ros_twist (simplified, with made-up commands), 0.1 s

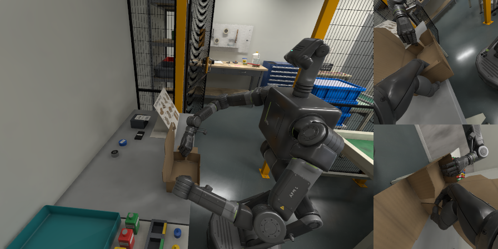R 496 -81 848, 46 9 -88, -18 98 0, 0, tips 18 36 106, 19 50 108, 7 45 63, -10 43 56, -22 42 51. L 450 158 817, 0 -10 -100, -1 100 -10, 3, tips 16 -43 121, 23 -60 124, 4 -61 124, -12 -63 121, -27 -64 110. Base. Camera 450 715 1523, 3 -87 -49, -100 -6 5

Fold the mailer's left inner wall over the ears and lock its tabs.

right_twist: {linear: {x: 0.000, y: 0.000, z: 0.000}, angular: {x: 0.00, y: 0.00, z: 0.00}}
right_gripper: {position: 0.000}
right_thumb: {thumb_x: 0.000, thumb_y: 0.000, thumb_z: 0.000}
right_index: {index_x: 0.000, index_y: 0.000, index_z: 0.000}
right_middle: {middle_x: 0.000, middle_y: 0.000, middle_z: 0.000}
right_ring: {ring_x: 0.000, ring_y: 0.000, ring_z: 0.000}
right_little: {little_x: 0.000, little_y: 0.000, little_z: 0.000}
left_twist: {linear: {x: -0.009, y: 0.004, z: 0.011}, angular: {x: -0.44, y: 0.03, z: 0.00}}
left_gripper: {position: 0.000}
left_thumb: {thumb_x: 0.000, thumb_y: 0.000, thumb_z: 0.000}
left_index: {index_x: 0.000, index_y: 0.000, index_z: 0.000}
left_middle: {middle_x: 0.000, middle_y: 0.000, middle_z: 0.000}
left_ring: {ring_x: 0.000, ring_y: 0.000, ring_z: 0.000}
left_little: {little_x: 0.000, little_y: 0.000, little_z: 0.000}
cmd_vel: {linear: {x: 0.000, y: 0.000}, angular: {z: 0.00}}
